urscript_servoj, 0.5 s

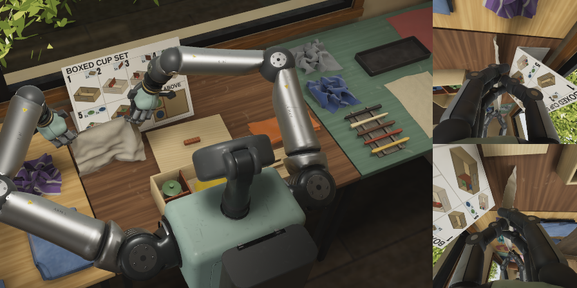R joints 120 12 -106 86 -58 22 -6, 598 74 241, 19 34 -92, -98 5 -19, 0, tips 0 -5 146, 23 -3 145, 0 11 149, -23 -1 145. L joints 131 53 -122 94 -65 30 -41, 601 289 238, 22 -33 -92, 98 8 20, 0, tips 0 1 143, 23 -1 145, 0 -11 149, -23 -1 145. Torso joints 613. Base. Camera -525 382 1554, 55 -30 -78, -42 -91 5
servoj([2.0878, 0.2083, -1.8458, 1.4978, -1.0187, 0.3927, -0.1091]) # right
rq_move(255) # right
set_thumb([0.000, -0.005, 0.146]) # right
set_index([0.023, -0.003, 0.145]) # right
set_middle([0.000, 0.011, 0.149]) # right
set_ring([-0.023, -0.001, 0.145]) # right
servoj([2.2818, 0.9255, -2.1352, 1.6492, -1.1342, 0.5195, -0.7182]) # left
rq_move(255) # left
set_thumb([0.000, 0.001, 0.143]) # left
set_index([0.023, -0.001, 0.145]) # left
set_middle([0.000, -0.011, 0.149]) # left
set_ring([-0.023, -0.001, 0.145]) # left
set_torso([0.613])
set_base([0.000, 0.000, 0.0000])

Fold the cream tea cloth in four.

servoj([2.0683, 0.2431, -1.8460, 1.6295, -0.9947, 0.3413, -0.0380]) # right
set_thumb([0.000, 0.005, 0.141]) # right
set_middle([0.000, -0.001, 0.144]) # right
servoj([2.2717, 1.0031, -2.1350, 1.7719, -1.1374, 0.4764, -0.6949]) # left
set_thumb([0.000, -0.003, 0.141]) # left
set_index([0.023, -0.002, 0.145]) # left
set_middle([0.000, -0.002, 0.145]) # left
set_base([0.000, 0.000, -0.0001])
